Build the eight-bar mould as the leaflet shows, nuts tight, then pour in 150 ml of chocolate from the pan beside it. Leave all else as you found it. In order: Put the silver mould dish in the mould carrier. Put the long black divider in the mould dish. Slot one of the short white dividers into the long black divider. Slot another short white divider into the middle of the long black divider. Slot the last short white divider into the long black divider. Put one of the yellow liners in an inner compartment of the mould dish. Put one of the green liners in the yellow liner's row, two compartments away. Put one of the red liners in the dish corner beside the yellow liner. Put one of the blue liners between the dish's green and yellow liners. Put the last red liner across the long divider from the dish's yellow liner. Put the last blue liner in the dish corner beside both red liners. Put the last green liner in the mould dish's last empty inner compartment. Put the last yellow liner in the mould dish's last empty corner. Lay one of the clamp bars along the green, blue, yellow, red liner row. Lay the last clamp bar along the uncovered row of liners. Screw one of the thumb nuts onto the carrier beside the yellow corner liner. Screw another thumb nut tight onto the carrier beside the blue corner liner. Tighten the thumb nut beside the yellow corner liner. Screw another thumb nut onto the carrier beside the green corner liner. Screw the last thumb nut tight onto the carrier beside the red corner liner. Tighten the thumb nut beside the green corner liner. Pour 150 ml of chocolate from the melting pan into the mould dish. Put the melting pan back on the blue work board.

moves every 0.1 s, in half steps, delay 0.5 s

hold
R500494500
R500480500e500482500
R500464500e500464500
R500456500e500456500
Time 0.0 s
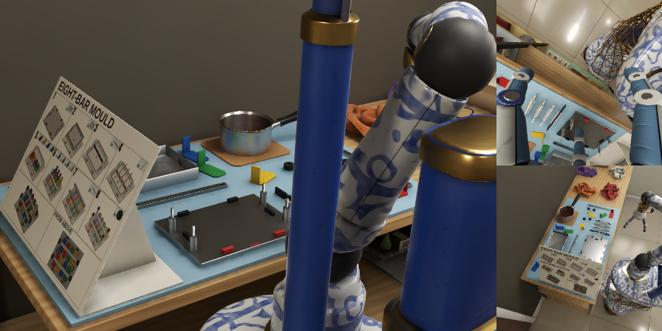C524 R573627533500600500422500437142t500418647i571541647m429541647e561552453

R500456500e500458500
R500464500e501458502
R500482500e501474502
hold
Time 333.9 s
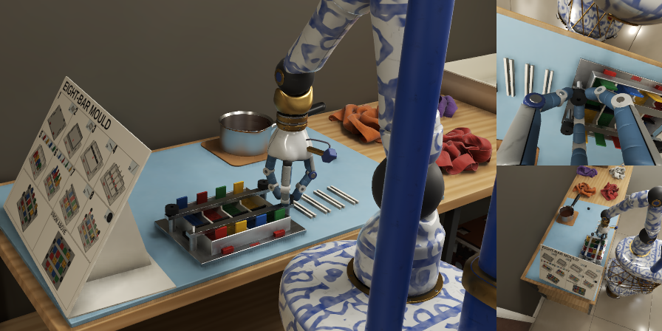C524 R522655560501600500401501484020t500481647i516509646m485509646e551534511

R498498497501614502500t500511495i489491494m513491492
R498498497501614502500
R498498497500614500500
R498498497500614500500e491502491
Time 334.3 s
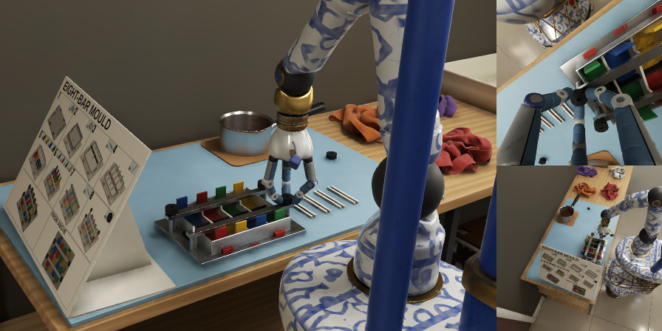C524 R522655561501600501424500565020t500482646i515510646m485509646e550534510

R498498497501612502500
R496498497501612502500
R497498499500612500500m513488492
R497498499500614500500
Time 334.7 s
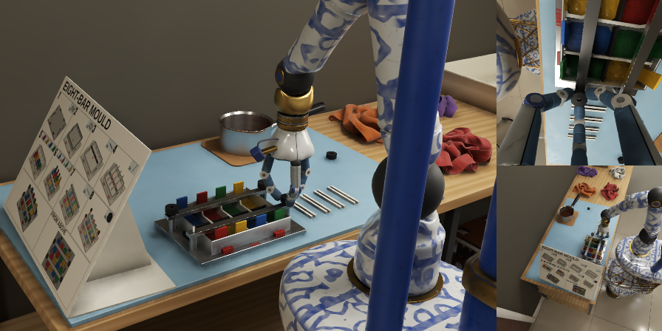C524 R522655560501600500500500600020t500482646i516510646m485509646e550534510

R497498499501614502500
R497498499501614502500e487502489
R497498499500614500500
R497498499500612500500
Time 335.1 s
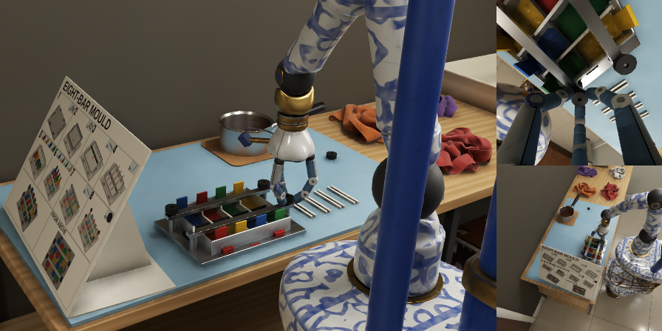C524 R522655560501600500576499565020t500482646i516510647m485510646e548535508

R497498499501614502500
R499500498500610500500e464510477
R499500498500592500500e440518467
R497498499500570500500m510490493e433522462
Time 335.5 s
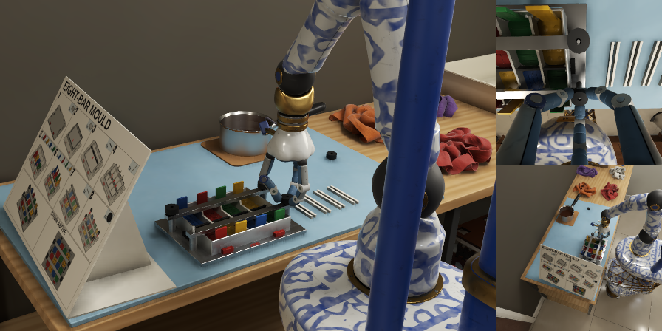C524 R522655560501600500599499485020t500482646i517510647m486509646e545535507

R500498500500538500500
R500498500500512500500t500510496i489495495m508491495
Rt500511495i487494494m509490494
Rt500508496i491496496m506492495
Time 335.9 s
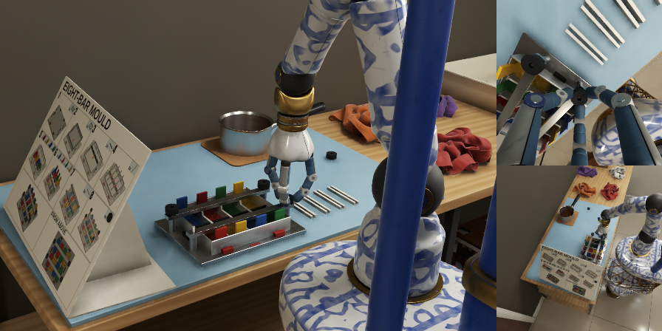C524 R522655560501600500556500417020t500481647i517509647m486509646e537537502

Rt500507497i494497497m505494496
Rt500502499i498499499m502498499e490504494
Rt500499500i501500500m500501500
Ri501500500m499501500
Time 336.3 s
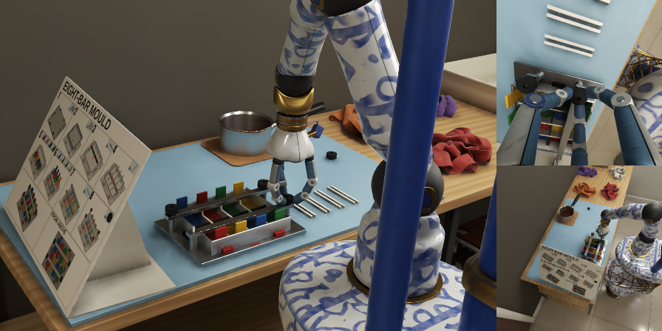C524 R522655560500600500533500406020t500481647i517509647m486508646e531539499

R500498500t500498500i501501500m498501500
R500498500t500498500i502501500m498501500
Rt500495500i504503500m494503500
Rt500490499i508506499m489506500e490506494
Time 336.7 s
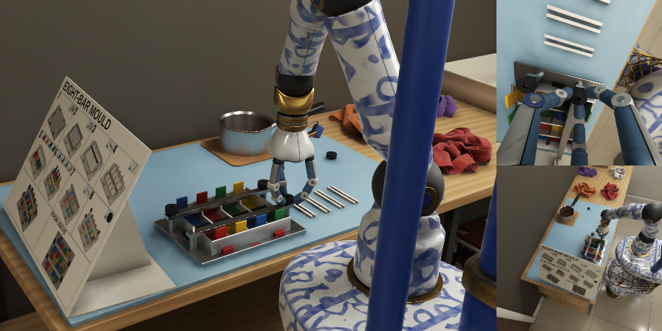C524 R522655560500600500534500406022t500480647i518509647m485509646e530540498

R500494500t500486500i512508500m485508501
R501478502e490506478
R504460507500498500500t500494500i506504500m493504500e487508473
R509456525500480500500e487506489
R516462546499460498500e499498523
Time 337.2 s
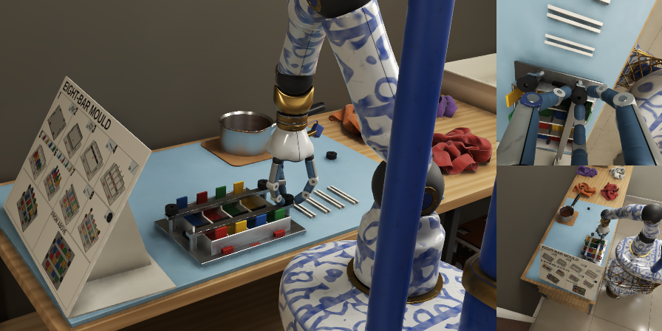C524 R522654560500600500534500406031t500475647i521511647m482511646e529540498

R527470572499438498500e520490560
R532478590500420500500e533488584
R535484600500412500500
R535490600502410499500
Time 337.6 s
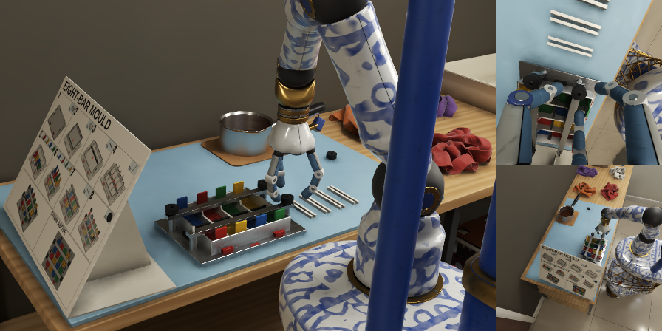C524 R522648561500600500536500407057t500463647i532518647m469518647e527541494

R534496598502410499500
R535498600501410502500
R536502601501410502500
R535506600503410501500
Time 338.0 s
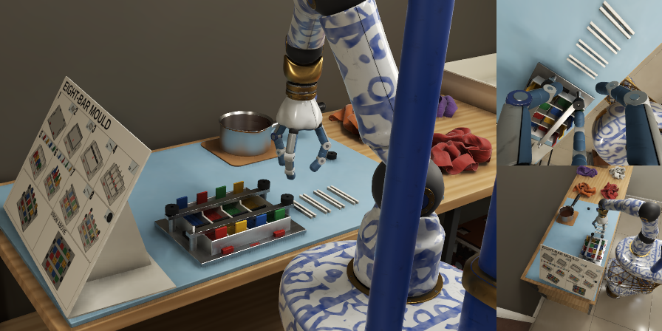C524 R528643578500600499577499436058t500463646i532519647m468519647e532540510

R534508598502410499500
R534510598502410499500
R534516598501410502500
R534520598501410502500
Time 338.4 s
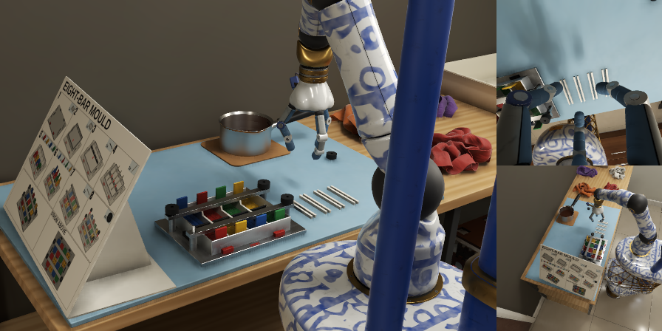C524 R536642600501600499600499500058t500463646i532519647m468519647e532545529

R533526596502410499500
R528532587502416499500
R523536570501436502500
R517540550501458502500
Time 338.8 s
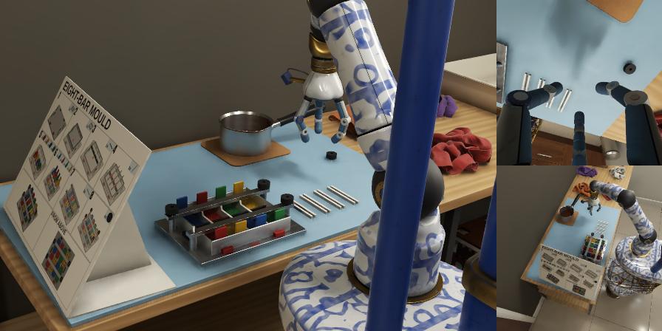C524 R544644621501600499578500563058t500463646i532519647m468519646e537554548

R507540526503478501500
R500534509
R498518501
hold
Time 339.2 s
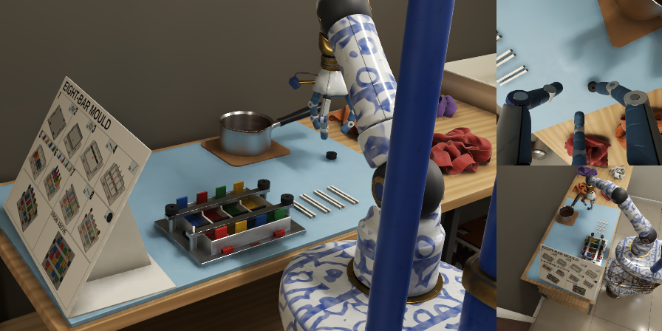C524 R551650641501600499524501597058t500463646i532519647m468519646e545567564

hold
hold
R500500500
hold
